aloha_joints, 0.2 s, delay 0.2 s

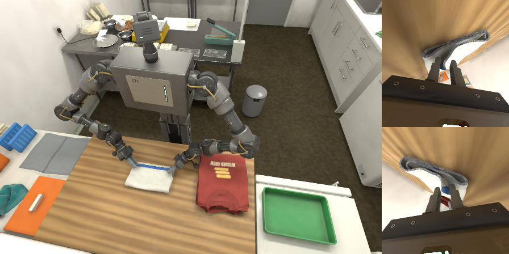R joints 28 52 -99 118 15 -22 -13, 320 -128 39, 41 68 -61, -81 -4 -59, 22. L joints 28 45 -106 120 28 -31 -18, 308 95 39, 47 -64 -60, 81 4 59, 22. Torso joints 935. Base. Camera 771 368 1143, -58 -16 -79, -23 97 -3
[0.483, 0.792, -1.856, 2.088, 0.496, -0.538, -0.309, 0.20, 0.494, 0.905, -1.735, 2.061, 0.254, -0.386, -0.233, 0.20, 0.935, 0.000, 0.000, 0.000]

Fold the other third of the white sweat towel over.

[0.422, 0.775, -1.840, 2.138, 0.589, -0.660, -0.416, 0.26, 0.467, 0.901, -1.759, 2.123, 0.331, -0.530, -0.303, 0.26, 0.935, 0.000, 0.000, 0.000]
